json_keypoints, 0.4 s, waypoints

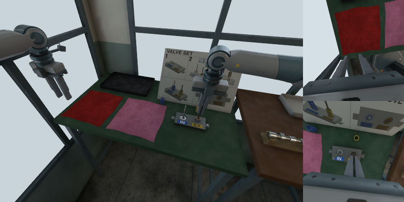R 520 -349 86, 0 0 -100, -50 -87 0, 5. L 710 272 143, 0 0 -100, -53 -85 0, 44. Base. Head -13 41. Camera 138 -20 533, 74 -17 -65, -23 -97 0
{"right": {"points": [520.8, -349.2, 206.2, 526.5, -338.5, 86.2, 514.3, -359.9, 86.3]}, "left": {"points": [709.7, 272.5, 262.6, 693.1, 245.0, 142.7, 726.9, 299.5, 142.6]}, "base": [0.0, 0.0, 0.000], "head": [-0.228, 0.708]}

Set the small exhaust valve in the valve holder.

{"right": {"points": [520.9, -349.4, 185.8, 525.6, -340.6, 65.8, 515.6, -358.0, 65.8]}, "left": {"points": [710.0, 272.2, 262.5, 693.4, 244.8, 142.5, 727.2, 299.3, 142.5]}, "base": [0.2, 0.0, 0.000]}
